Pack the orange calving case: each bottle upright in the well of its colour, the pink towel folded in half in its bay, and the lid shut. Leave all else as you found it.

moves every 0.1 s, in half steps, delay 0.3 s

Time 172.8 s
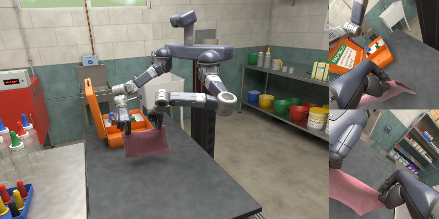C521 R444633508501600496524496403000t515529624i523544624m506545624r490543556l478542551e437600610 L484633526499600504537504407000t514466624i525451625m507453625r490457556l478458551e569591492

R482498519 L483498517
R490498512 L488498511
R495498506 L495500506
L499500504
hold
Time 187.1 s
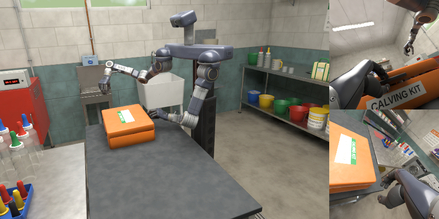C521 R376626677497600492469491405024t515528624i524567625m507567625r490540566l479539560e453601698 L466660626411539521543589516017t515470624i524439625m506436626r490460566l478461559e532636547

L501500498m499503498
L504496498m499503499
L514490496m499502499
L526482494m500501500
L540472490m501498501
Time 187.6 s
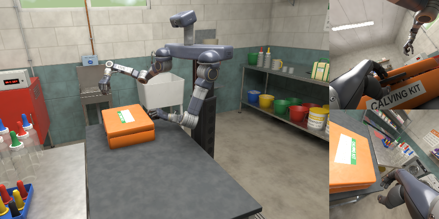C521 R375626677497600492469491405024t515528624i524567625m507567625r490540566l479539560e453601698 L466660626411540521543589516026t515474624i524432625m506435624r490460566l478461559e532636547

L547464488m501496501
L547454488m500496501
L546446489
L542442491m500499501
L536442491
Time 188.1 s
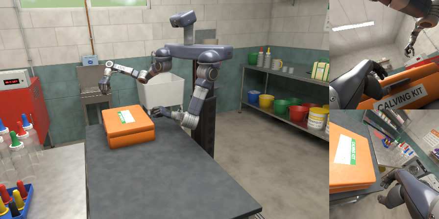C521 R376626677497600492469491405024t515528624i524567625m507567625r490540566l479539560e453601698 L474654624411541522544588516026t515474624i524432625m506435624r490460566l478461559e532635542

L528456492
L518472494
L511486499
hold
hold
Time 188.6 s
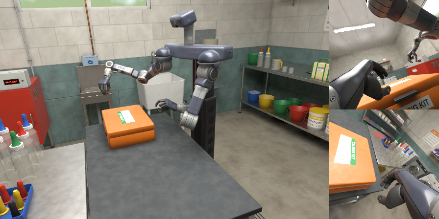C521 R375626677497600492469491405024t515528624i524567625m507567625r490540566l479539560e453601698 L484640621411541521544588516027t515474624i524432625m506432625r490460566l478461559e530632538

hold
hold
hold
hold
hold
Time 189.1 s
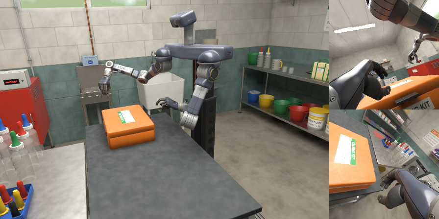C521 R375626677497600492469491405024t515528624i524567625m507567625r490540566l479539560e453601698 L485638621411541521544588516027t515474624i524432625m506432625r490460566l478461559e530632538

hold
hold
hold
hold
hold
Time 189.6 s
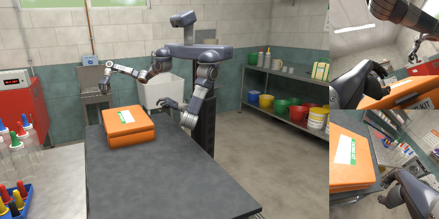C521 R375626677497600492469491405024t515528624i524567625m507567625r490540566l479539560e453601698 L485638621411541521544588516027t515474624i524432625m506432625r490460566l478461559e530632538

done
